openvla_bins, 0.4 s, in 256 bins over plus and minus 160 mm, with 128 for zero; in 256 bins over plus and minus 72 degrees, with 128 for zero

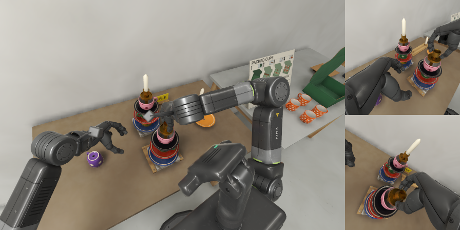R -21 35 653, -10 64 76, -28 -75 60, 34, tips 14 22 125, 24 71 125, 7 71 125, -10 40 62, -22 40 55. L -181 94 600, 49 52 70, 9 77 -63, 60, tips 15 -9 124, 24 -84 126, 7 -84 125, -10 -41 66, -21 -39 59. Base. Camera 786, 10 -64 -76

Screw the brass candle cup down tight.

128 128 128 136 80 71 90 128 128 128 128 128 128 128 128 128 128 128 130 128 128 130 128 128 128 128 128 128 159 128 128 128 128 128 128 128 128 128 128 128 128 128 128 128 128 128 128
